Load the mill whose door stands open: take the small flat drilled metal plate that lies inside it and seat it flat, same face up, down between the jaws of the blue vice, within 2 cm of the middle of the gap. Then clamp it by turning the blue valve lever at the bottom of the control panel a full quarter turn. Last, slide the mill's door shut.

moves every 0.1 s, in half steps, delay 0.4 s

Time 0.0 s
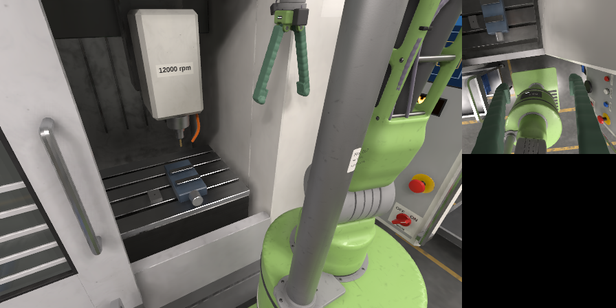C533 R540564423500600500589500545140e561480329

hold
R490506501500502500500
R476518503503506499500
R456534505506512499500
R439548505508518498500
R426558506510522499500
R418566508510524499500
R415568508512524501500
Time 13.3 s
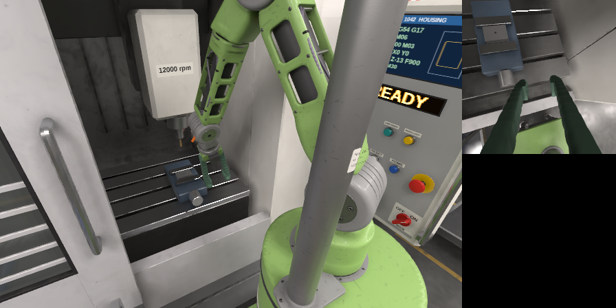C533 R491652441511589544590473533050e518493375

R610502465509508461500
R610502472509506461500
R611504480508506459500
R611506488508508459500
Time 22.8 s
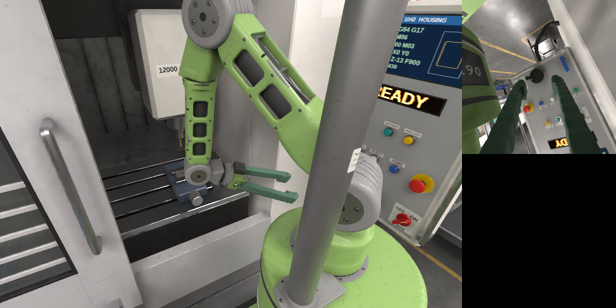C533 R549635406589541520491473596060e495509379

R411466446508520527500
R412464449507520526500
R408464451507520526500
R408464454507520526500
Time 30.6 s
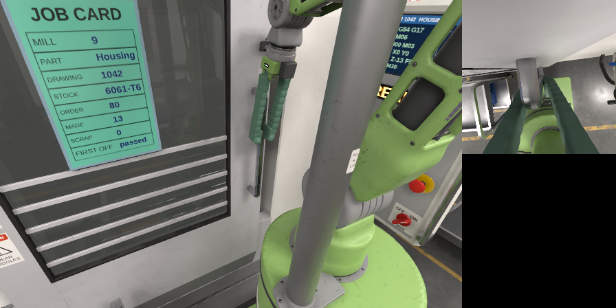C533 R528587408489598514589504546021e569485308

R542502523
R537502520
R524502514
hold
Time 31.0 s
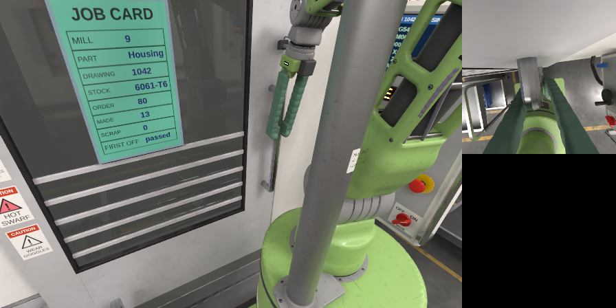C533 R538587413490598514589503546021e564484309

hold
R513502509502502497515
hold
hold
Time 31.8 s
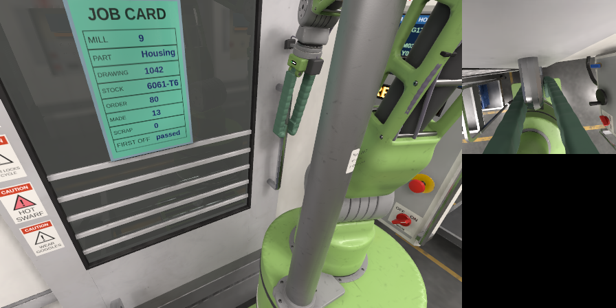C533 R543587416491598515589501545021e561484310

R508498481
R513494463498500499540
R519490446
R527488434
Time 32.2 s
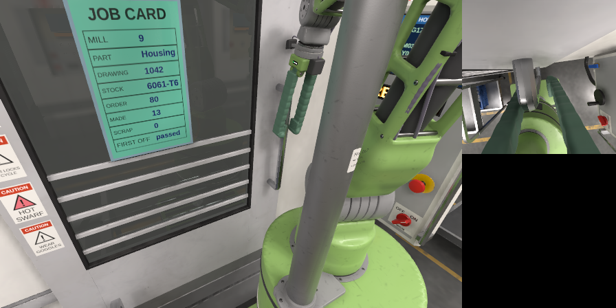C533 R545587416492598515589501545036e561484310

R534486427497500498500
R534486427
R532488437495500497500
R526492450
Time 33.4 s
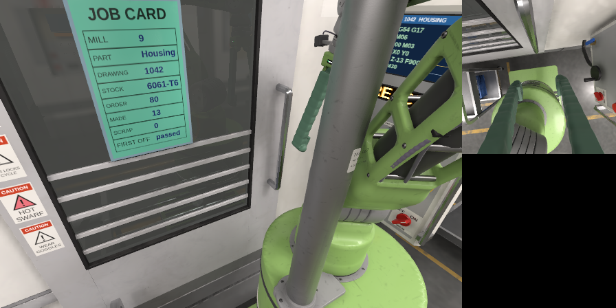C533 R557582389493599514589500545080e551498282

hold
hold
hold
hold
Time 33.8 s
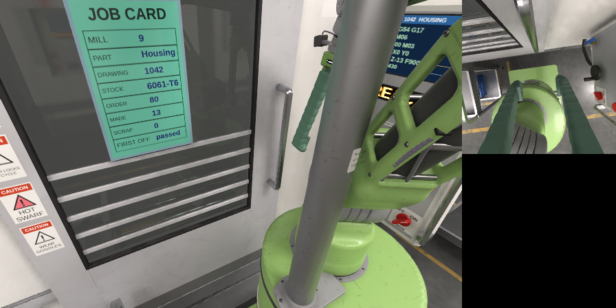C533 R557582389494599513589500545080e552498282

hold
hold
hold
hold
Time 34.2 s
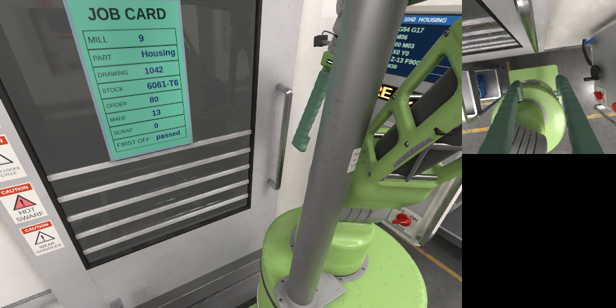C533 R557582389494599513589500545080e552498282

hold
hold
hold
hold
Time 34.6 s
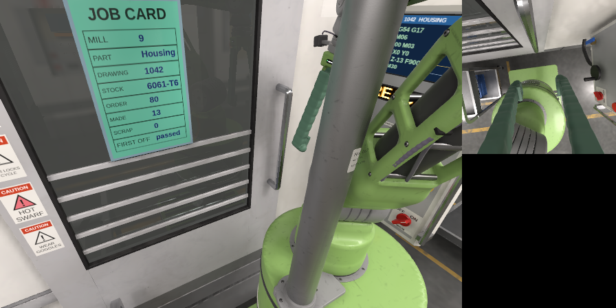C533 R557582389494599513589500545080e552498282

done
